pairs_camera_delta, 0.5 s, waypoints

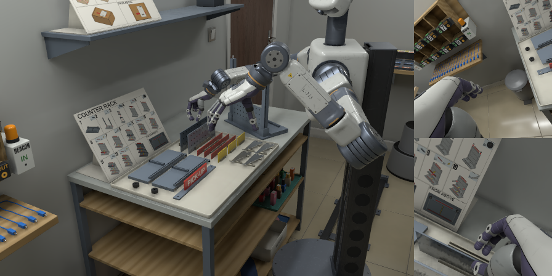R -57 -93 1865, -11 98 18, -87 -18 46, 15, tips 15 32 125, 24 62 125, 6 62 126, -10 40 66, -22 39 59. L 74 -34 1094, 2 92 40, 98 5 -17, 96, tips 15 12 123, 21 -106 124, 4 -106 125, -13 -107 122, -28 -104 102. Base. Camera 791, -2 -92 -40

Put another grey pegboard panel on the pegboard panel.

R: position x=-1 y=+31 z=+14 rotation rx=+0.1 ry=-0.1 rz=+0.0 thumb thumb_x=+0 thumb_y=+0 thumb_z=+0 ring ring_x=+0 ring_y=+0 ring_z=+0 little little_x=+0 little_y=+0 little_z=+0 | L: position x=+0 y=+0 z=+0 | base forward=+0 left=+0 turn_left=+0.0
